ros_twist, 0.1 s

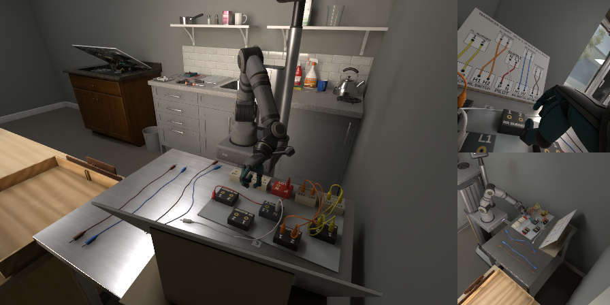R 505 226 192, 49 17 -85, 82 -42 39, 11, tips 14 23 90, 14 56 91, 6 36 63. Base. Camera 1020 419 621, -77 -41 -49, -47 88 1

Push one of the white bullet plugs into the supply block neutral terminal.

twist: {linear: {x: -0.057, y: -0.030, z: 0.003}, angular: {x: -0.71, y: 0.87, z: 0.18}}
gripper: {position: 0.011}
thumb: {thumb_x: 0.000, thumb_y: 0.000, thumb_z: 0.000}
index: {index_x: 0.000, index_y: 0.000, index_z: 0.000}
middle: {middle_x: 0.000, middle_y: 0.000, middle_z: 0.000}
cmd_vel: {linear: {x: 0.000, y: 0.000}, angular: {z: 0.00}}
